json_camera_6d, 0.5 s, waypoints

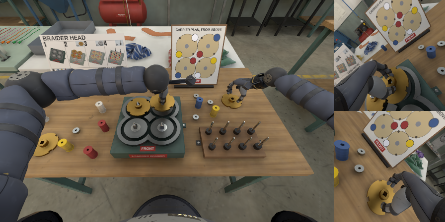R 359 -80 734, 0 62 78, -37 -73 58, 53, tips 15 13 124, 24 81 125, 6 81 125, -10 40 67, -22 39 60. L -19 -52 593, 0 61 79, 4 79 -61, 24, tips 15 -29 125, 25 -67 125, 6 -69 125, -10 -43 56, -22 -42 51. Base. Head 0 52. Camera 569, 0 -62 -79
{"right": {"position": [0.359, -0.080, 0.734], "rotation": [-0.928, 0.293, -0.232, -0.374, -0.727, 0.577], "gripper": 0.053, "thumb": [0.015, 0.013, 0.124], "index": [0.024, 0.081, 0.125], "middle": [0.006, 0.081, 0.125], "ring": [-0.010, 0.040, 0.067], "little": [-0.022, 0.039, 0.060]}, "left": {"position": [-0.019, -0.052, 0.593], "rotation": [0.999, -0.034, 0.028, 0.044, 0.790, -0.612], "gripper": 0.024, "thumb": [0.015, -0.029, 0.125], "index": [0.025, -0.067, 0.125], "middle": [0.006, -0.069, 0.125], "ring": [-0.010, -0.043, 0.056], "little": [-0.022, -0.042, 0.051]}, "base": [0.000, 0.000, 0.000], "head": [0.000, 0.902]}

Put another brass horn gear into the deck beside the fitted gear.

{"right": {"position": [0.359, -0.080, 0.734], "rotation": [-0.930, 0.288, -0.227, -0.367, -0.728, 0.579], "gripper": 0.054, "thumb": [0.015, 0.013, 0.124], "index": [0.024, 0.081, 0.125], "middle": [0.006, 0.081, 0.125], "ring": [-0.010, 0.039, 0.066], "little": [-0.021, 0.039, 0.060]}, "left": {"position": [-0.018, -0.036, 0.611], "rotation": [0.999, -0.028, 0.023, 0.036, 0.786, -0.617], "gripper": 0.010, "thumb": [0.019, -0.063, 0.110], "index": [0.022, -0.050, 0.119], "middle": [0.005, -0.052, 0.118], "ring": [-0.010, -0.043, 0.056], "little": [-0.021, -0.042, 0.051]}, "base": [0.000, 0.000, -0.001], "head": [0.001, 0.902]}
